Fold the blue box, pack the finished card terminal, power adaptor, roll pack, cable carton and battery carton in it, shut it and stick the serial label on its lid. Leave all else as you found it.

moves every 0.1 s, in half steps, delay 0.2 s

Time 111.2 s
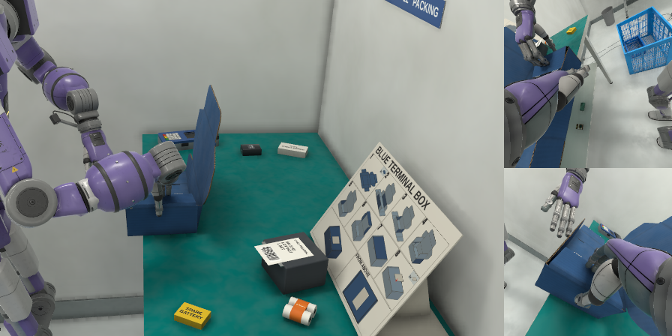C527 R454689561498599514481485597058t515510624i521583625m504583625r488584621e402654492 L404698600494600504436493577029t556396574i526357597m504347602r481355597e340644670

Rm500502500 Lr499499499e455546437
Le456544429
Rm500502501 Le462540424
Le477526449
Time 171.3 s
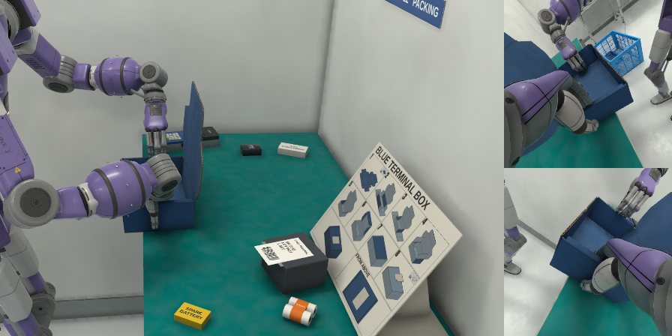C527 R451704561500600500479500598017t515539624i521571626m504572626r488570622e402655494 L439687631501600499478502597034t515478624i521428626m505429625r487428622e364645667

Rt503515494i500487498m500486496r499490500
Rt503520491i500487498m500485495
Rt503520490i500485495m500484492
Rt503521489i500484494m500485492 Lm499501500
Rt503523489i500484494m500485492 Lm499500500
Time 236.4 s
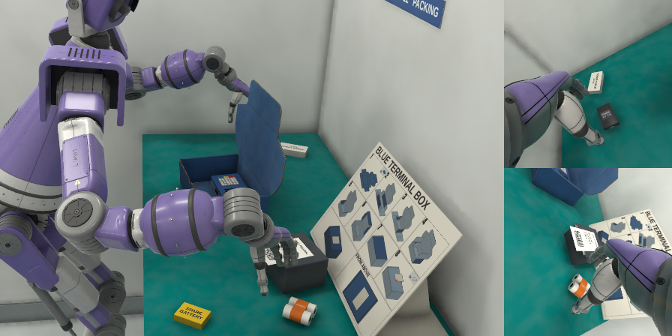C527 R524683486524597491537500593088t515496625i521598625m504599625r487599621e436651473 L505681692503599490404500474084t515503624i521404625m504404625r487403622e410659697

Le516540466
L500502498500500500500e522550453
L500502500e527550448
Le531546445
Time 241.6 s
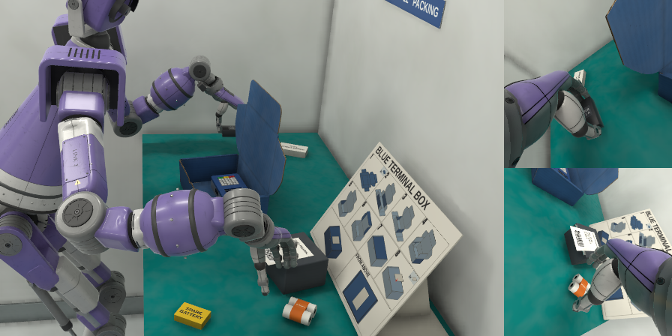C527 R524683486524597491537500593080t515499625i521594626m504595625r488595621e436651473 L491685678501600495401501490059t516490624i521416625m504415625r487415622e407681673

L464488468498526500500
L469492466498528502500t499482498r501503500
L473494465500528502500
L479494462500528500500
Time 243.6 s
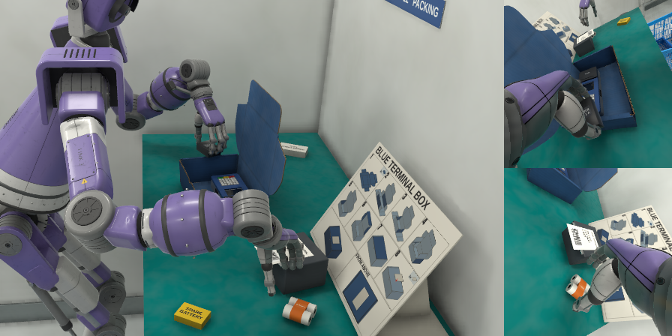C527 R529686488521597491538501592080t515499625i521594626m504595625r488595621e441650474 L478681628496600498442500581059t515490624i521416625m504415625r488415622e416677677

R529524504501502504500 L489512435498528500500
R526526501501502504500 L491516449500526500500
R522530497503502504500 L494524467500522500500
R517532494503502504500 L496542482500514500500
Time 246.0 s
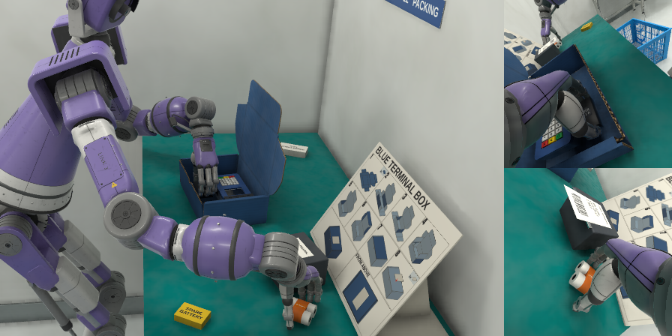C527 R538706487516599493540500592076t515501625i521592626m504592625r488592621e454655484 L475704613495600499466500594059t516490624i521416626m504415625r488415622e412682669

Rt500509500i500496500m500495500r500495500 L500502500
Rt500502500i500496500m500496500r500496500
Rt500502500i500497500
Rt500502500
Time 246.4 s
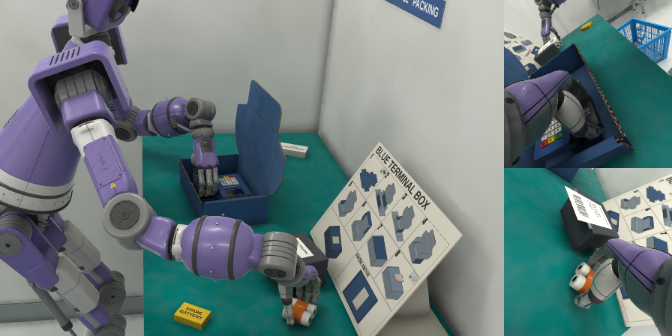C527 R538706488516599493540500592059t515510625i521583626m504583625r488583621e453655483 L475704612495600499466500594059t516490624i521416626m504415625r488415622e412682669

Lt500489500i500506500m500503500r500502500
Rt500499500 Lt500498500i500501500m500501500r500501500
Rt500505500i500496500m500498500 Lt500501500i500499500m500499500r500499500
Rt501512498i500492499m500496499 Lt500501500i500498500m500498500r500498500
Rt501517498i500490499m500495499r500494500 Lt500502500i500498500m500497500r500497500
Rt501513498i500492499 Lt500502500i500497500m500497500r500497500
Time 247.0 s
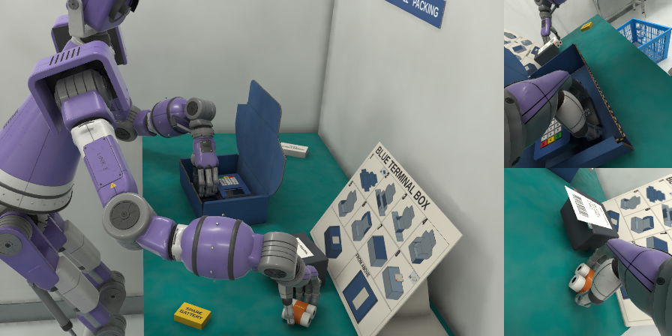C527 R538706488516599493540500592052t515513625i521580625m504580625r488581621e453655483 L475704612495600499466500594063t516492625i521414626m504414626r487414622e412682669

Rt500510499m500495499r500492500 Lt500505500i500495500m500496500r500496500
Rt499507500i500494500m500496500r500499500 Lt499504500i500497500
Rt499505500i500496500m500497500
Rt499504500m500498500
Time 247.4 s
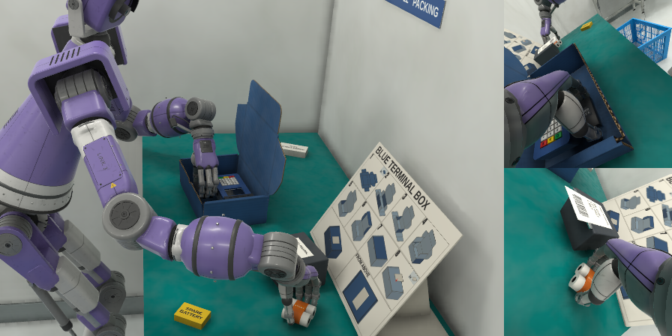C527 R538706488516599493540500592052t516511625i521579625m504579625r487578622e453655483 L475704613495600499466500594071t516496625i521410626m504410626r487410622e412682669

Rt499504500i500498500m500499500
Rt499503500
hold
Rt500503500i500499500
Rt500502500
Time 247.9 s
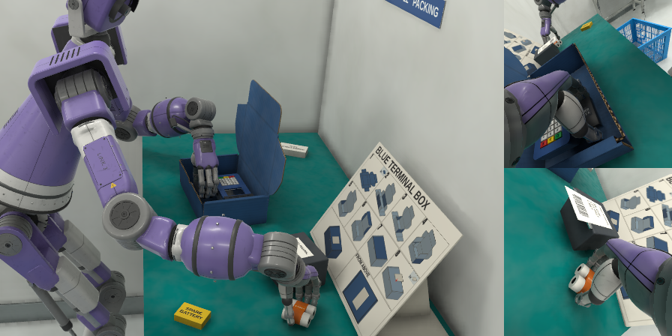C527 R538706488516599493540500592053t515510625i521579626m504579625r487579622e453655483 L475704613495600499466500594071t515496625i521410626m504409626r487409622e412682669

Rt500506500i500497500 L500486500
Rt500513498i500494499m500497499 L502454500
R498490500t501519497i500491498m500495499r500499500 L502426500
R498462500t501519497i499490498 L501414504
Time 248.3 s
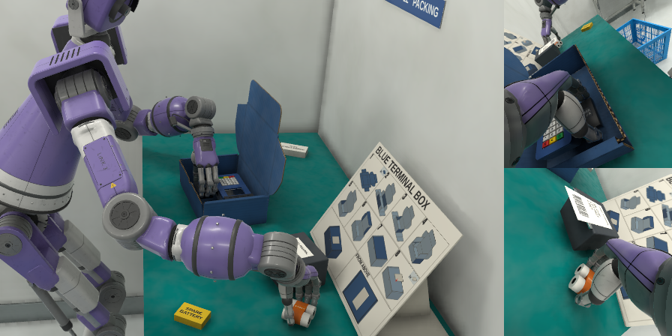C527 R538706488516599493540500592053t515511625i521579626m504579625r487579622e453655483 L475700612495600499466500594071t515496625i521410626m504409626r487409622e414682670

R496438499t500516498m500494499 L500422512498498500500
R492432497t500513499i500491499m500495499 L503444522498490500500
R489442495t500511499i500492499 L503468524500486500500
R494470497t500510499i500493499m500496499 L502488512500490500500e500500500
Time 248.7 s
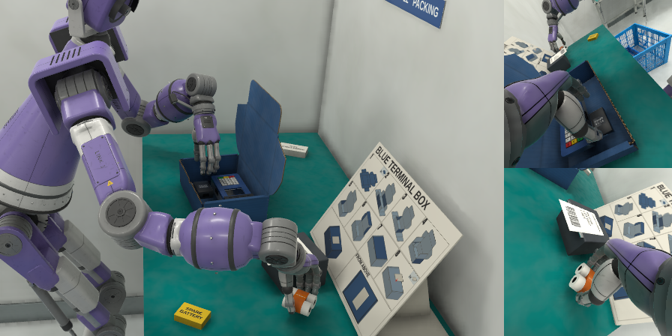C527 R537695487516598493540500592051t515513624i521579625m504579625r487579622e452652480 L476684615496600498463501593072t515496625i521410626m504409626r487409622e421678672

Rt500509500i500494500
Rm500497500 L502500500
hold
R495492505500498500500t500513499 L501498510500496500500t500505500i500495500m500495500r500495500
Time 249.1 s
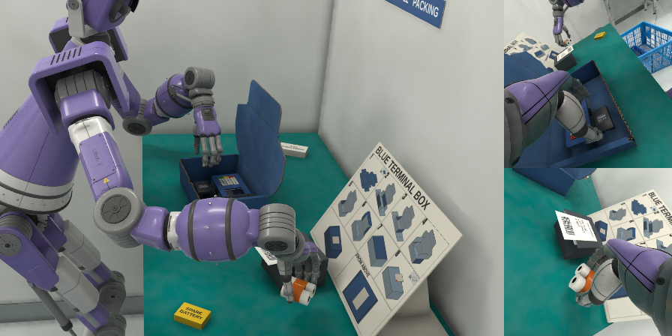C527 R537691487516599493540500592052t515511625i521578625m504578625r487579622e451650479 L476682617496600498459501591072t515496625i521410626m504409626r487409622e421678672

R484468514500492500500m500496499 L502492530500486500500t500511500i500489500m500490500r500489500
R474450530500488500500t500511499 L502488548500476500500t500515498i500485498m500485499r500488500
R466448549500488500500t500510499 L499490557500472500500t500517495i500484495m500483496r500483496
R462458562500488502500m500497499 L498494559500472500500t500516493i500486493m500485494r500485495
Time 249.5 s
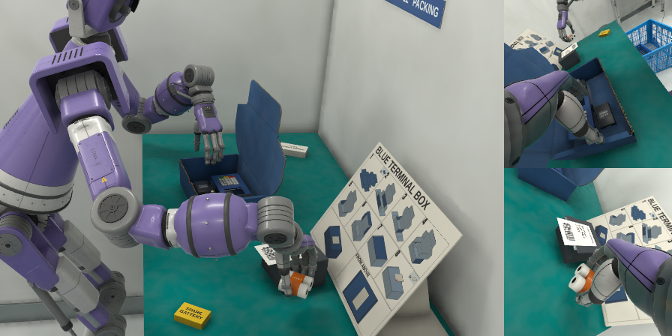C527 R533685490516598493535500593052t515512625i521579626m504578625r487579622e449649477 L477680623496600497450501586092t515507624i521399625m504400626r487400622e418677675

R458470566502488502500t500509499 L497498557500470500500i500490495r500488495e460496517
R460482562502486500500 L495500555500470500500t500505497m500495498
R461492558500484500500t500510499 L491500556502472502500
R463498557500484502500 L491500554502472502500
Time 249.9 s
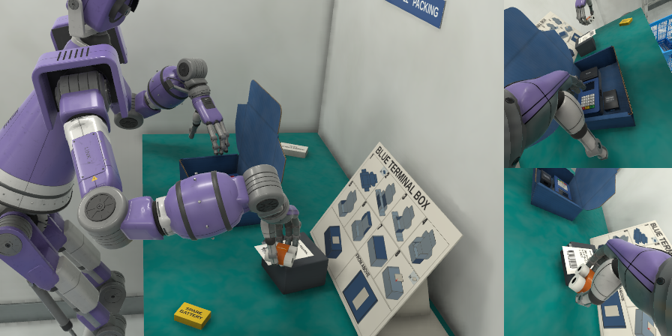C527 R525678504517598495526500597052t515511625i521578626m504578625r487579622e444649474 L476680635497600496432501573096t515522618i521386619m504385620r487384617e409676680

R465498559502482502500 L493502553500472500500
R466498561502482500500 L493502553500472500500e458500503
R466500561500482500500 L493502551500472500500
R466502561500482502500 L497502553500472500500
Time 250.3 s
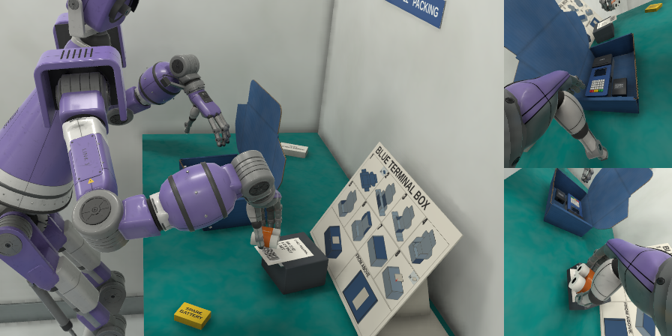C527 R517677517517598497513500599052t515512625i521578626m504579625r487579622e442651475 L474680647497600495418501557096t515521618i521385619m504384620r487384617e400675682

R466500565502482502500 L499502557502472500500
R466500567502484500500 L506502560502474500500
R466500567500484500500 L515504569504476497500
R466500567500482500500 L526506575504478497500e501498504
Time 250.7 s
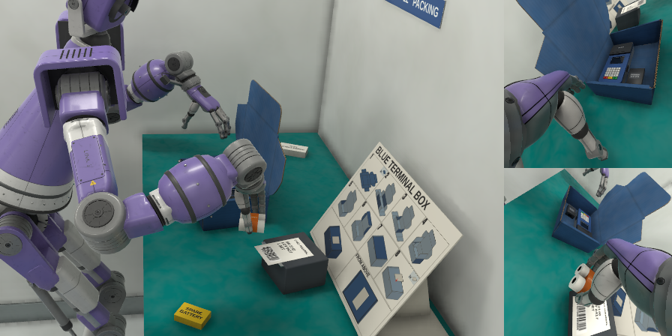C527 R508677534517599500499501600052t515512625i521578626m504579625r487579622e443653476 L475680662499600495407501536096t515521618i521385619m504384620r487384617e394674683

R469498569502484500500 L539506580504478497500
R469496571502486502500 L548506576503478496500
R467496575500486502500 L558504569503478496500
R468498577500488500500 L562504556506482497500
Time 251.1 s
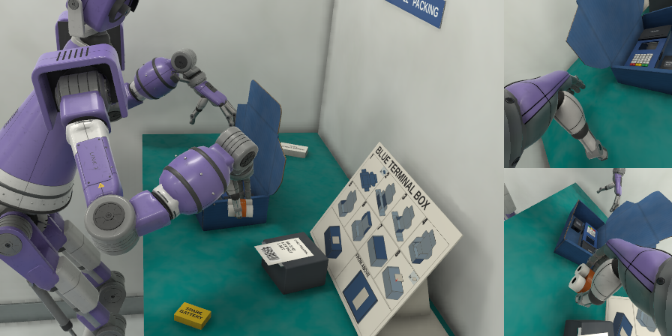C527 R501677549517599502487501599052t515512625i521578626m504579625r487579622e447656480 L484682679502600497402502520096t515521618i521385619m504385620r487384617e396673685

R468500579502488500500 L564504544508488497500
R470504579502488500500 L565504532508496497500
R468506581502490500500 L572504527508504497500
R470508577502490500500 L578506526508508499500e568486499
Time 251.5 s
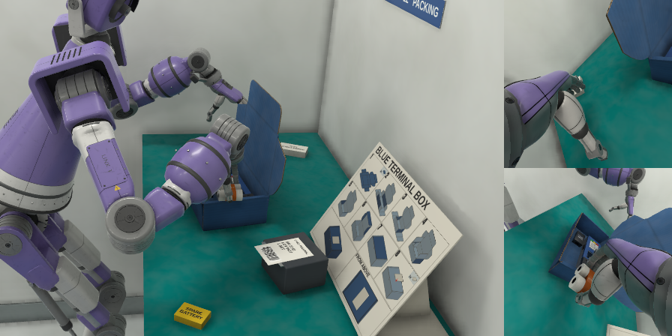C527 R495677564517599503479501598052t515512625i521578626m504579625r487579622e454661489 L496682687503600501401503512096t515521618i521385619m504385620r487384617e407670687

R474510564500488500500 L578506524510508499500
R477512555500488500500 L579508520510508499500
R478516545502490502500 L583508515510508497500
R482530533502492502500 L582510511510508497500
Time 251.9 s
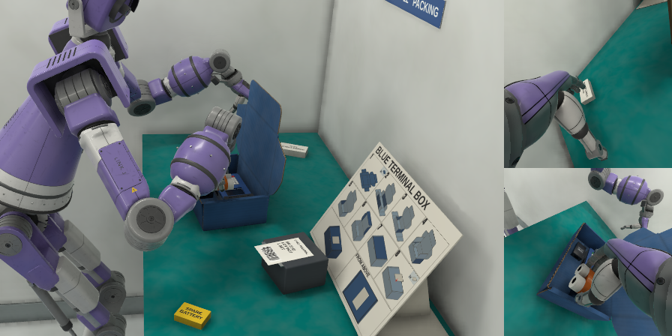C527 R489679580517599504471501596052t515512625i521578626m504579625r487579622e460666499 L513684694503600507402502518096t515521618i521385619m504385620r487384617e422666687

R485556522 L582510507512508496500
R487574512500496500500e462528503 L579512502514508496500
R492576503 L580512497514508496500
R494564499 L570508497512506496500
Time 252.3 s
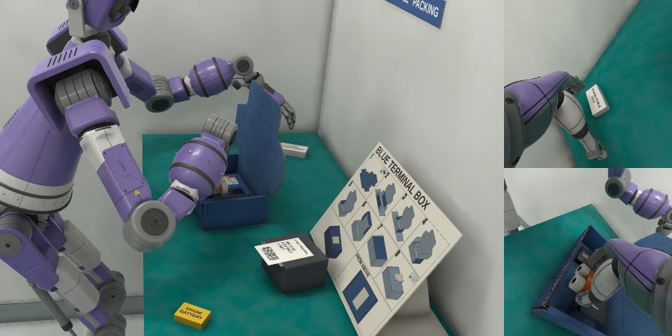C527 R485691585515599505466500594052t515512625i521578626m504579625r487579622e456671502 L531687696505599515403501524096t515521618i521385619m504385620r487384617e437661683

R498534498 L538502497
L510500497
R498500500
hold
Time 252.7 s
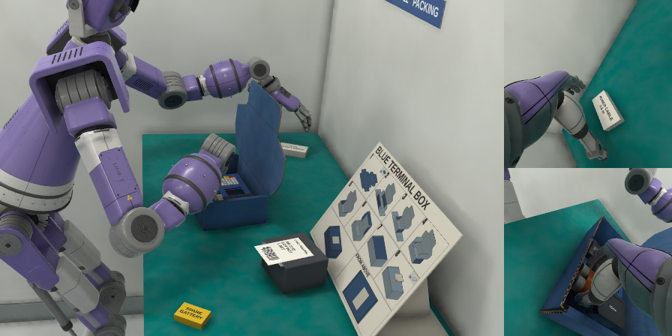C527 R485699585516599505466500594052t515512625i521578626m504579625r487579622e452673501 L540687696507598519404501526096t515521618i521385619m504385620r487384617e445657680

hold
hold
L502500500
hold
hold
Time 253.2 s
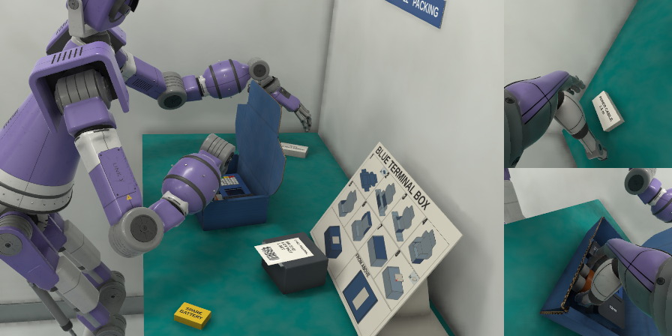C527 R484699585516599506466500594052t515512625i521578626m504579625r487579622e451673501 L540688696507598520404502526096t515521618i521385619m504385620r487384617e444657680

hold
R502506502 L507514493
R504514501 L515528488
R504518501 L517534488
R504518501 L515534488
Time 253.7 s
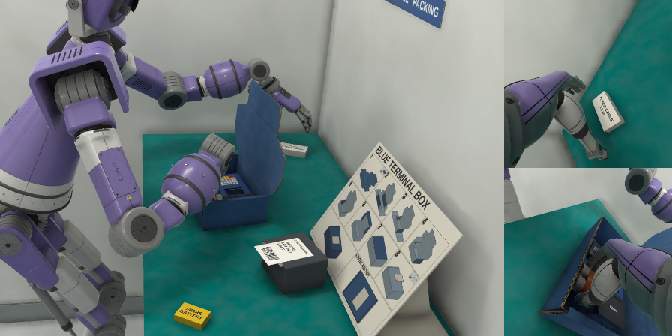C527 R485701585516599506466500594052t515512625i521578626m504579625r487579622e451674501 L542691695507598519404502526096t515521618i521385619m504385620r487384617e446657678

R506514501 L511534491
R506512503 L507534493
R504510503 L505534495
R502506502 L504534497
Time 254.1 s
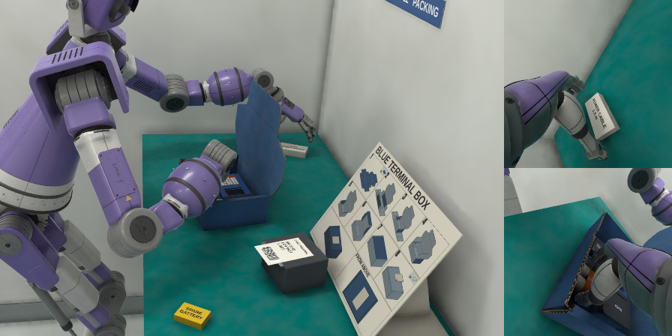C527 R486704585515599506466500594052t515512625i521578626m504579625r487579622e451674502 L545698692507598519404502526096t515521618i521385619m504385620r487384617e447658675

R502504500 L504538497
R502502500 L504536497
L502522500
R502502500
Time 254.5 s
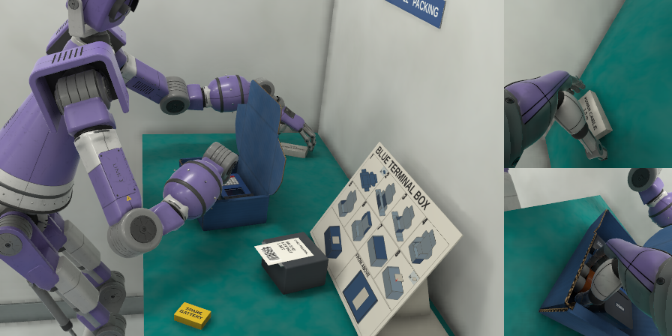C527 R486705586516599506466500594052t515512624i521578626m504579625r487579622e451674502 L545706692507598519404502526096t515521618i521385619m504385620r487384617e448659673

L500500500
hold
Lt500498501i500503502m500503502r500504502
L502496500t500495503i500506503m500505503r500506503
R500504500 L504492501i500506503m500506503r500506503
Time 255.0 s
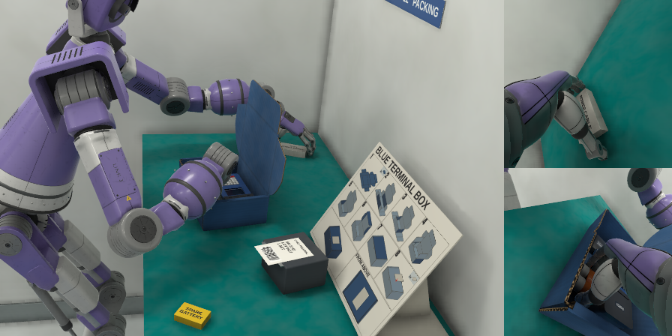C527 R487705586516599506466500594052t515512624i521578626m504579625r487579622e451674502 L546707692507598520404502526096t515521618i521385619m504385621r487384617e448659673

Lt500497502i500506503m500506503r500505503
R502504500 Lt500495502m500505502r500504502
L500500500t500496502i500503502r500503502
Lt500498501i501500500m501500500
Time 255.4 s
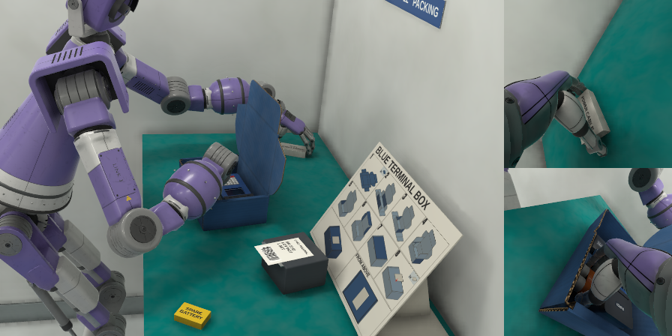C527 R487705586516599506466500594052t515512624i521578626m504578625r487579622e451674502 L546706692507598520404502526096t515515621i521393623m504393625r487392621e449659673

Rt500509499i499495499m501497500 Lt500501499m500500501
Rt500504500i499498500m500499500 Lt500496502i500505502m500504501r500505500
Rt500499500i500501500m500501500r500501500 Li499500500
Lt500492503i500499500m500505500r500504500
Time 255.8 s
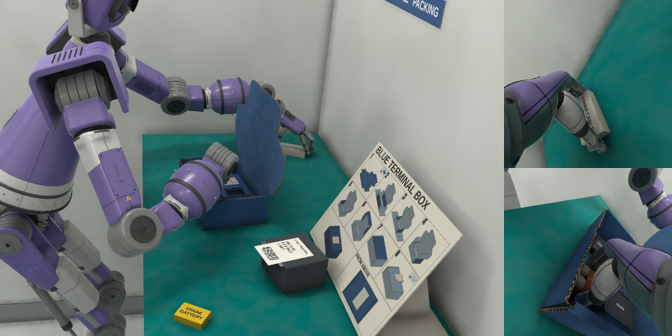C527 R487705586516599506466500594052t515511624i521579625m504579625r487579622e451674502 L546706692507598520404502526096t515514622i521395625m504394625r487394622e449659673

R500504500t500498500i501502500m500502500r500502500 Lt500497501m500504500r500504500
Rt500498500i500502500m500502500r500503500 Lt500498501m500504500r500503500
Rt500495500i500505500m500505500r500506500 Lt500494501i500502501m500499500
Rt500494500i500508500m500507500r500508500 Lt500487503i500505502m500501500
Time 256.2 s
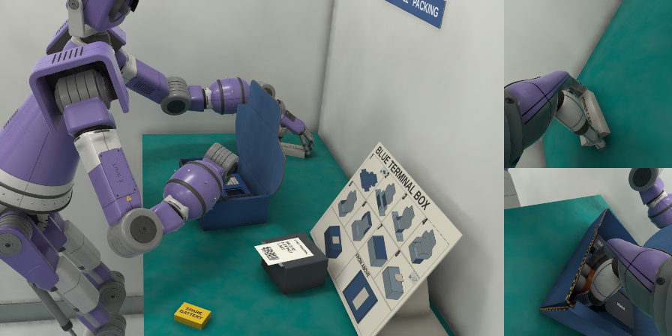C527 R487706586516599505466500594057t515509624i521581626m504581625r487581622e450675502 L546706692507598520404502526096t515510624i521395625m504399626r488400622e449659673

Rt500497500i500506500m500506500 Lt500481503i500508502m500502500
Rm500504500 Lr500502500
Lt501485502m500504500r500503501
hold
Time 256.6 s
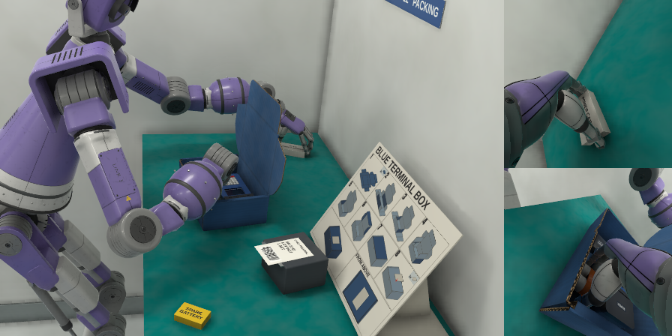C527 R487706586516599505466500594068t515505624i521588626m504588625r487588622e450675502 L546706692507598520404502526093t515506625i521397625m504399625r488400621e449659673

Lr500503501
L500502500500500500500r500501500
hold
R500498500
R500476500 L500494500
R498446500 L500484500
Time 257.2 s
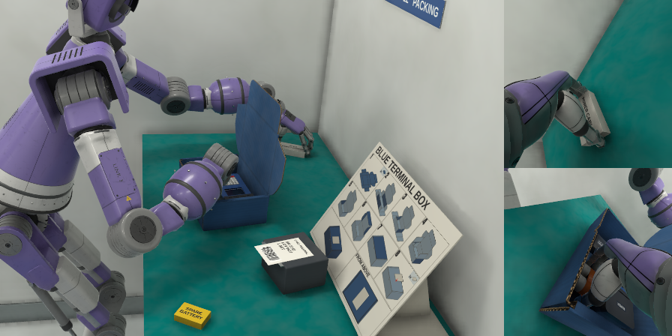C527 R487706586516599506466500594068t515505624i521588626m504588625r487588622e451675502 L546706692508598519404502526092t515506624i521398625m504400625r487401622e449659673

R494428499 L496460499
R493426495 L486438498t499485503r500502500
R496450497 L486450500
R498480498 L494480501
